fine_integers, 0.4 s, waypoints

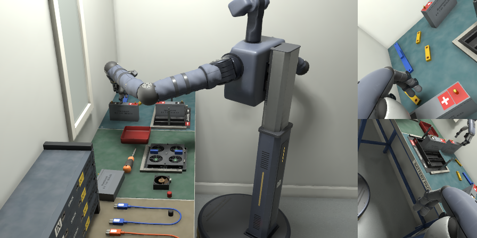R 272 -330 151, 0 0 -100, 27 96 0, 60, tips 15 10 124, 24 84 125, 6 85 125, -10 40 66, -21 39 60. L 588 332 124, 0 0 -100, -55 84 0, 59, tips 15 -10 125, 24 -84 126, 6 -84 126, -10 -40 66, -21 -39 60. Base. Camera -726 1514 874, 56 -70 -45, -78 -63 0
27173,-32960,15071,4216,31107,29,5982,1496,972,12444,2351,8441,12534,625,8466,12516,-994,4005,6649,-2148,3925,5982,58756,33196,12354,-8956,30072,-45,5915,1451,-985,12465,2372,-8396,12559,611,-8405,12568,-967,-4044,6564,-2147,-3876,5991,0,0,0

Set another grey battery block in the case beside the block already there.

27177,-32952,15076,4215,31108,25,6010,1507,945,12445,2349,8457,12534,621,8421,12529,-1013,4056,6587,-2096,3918,5908,58662,33180,10623,-8976,30109,73,4515,1459,-1702,12468,2370,-7615,12560,608,-7453,12574,-970,-4051,6546,-2109,-3923,5952,-1,0,-3
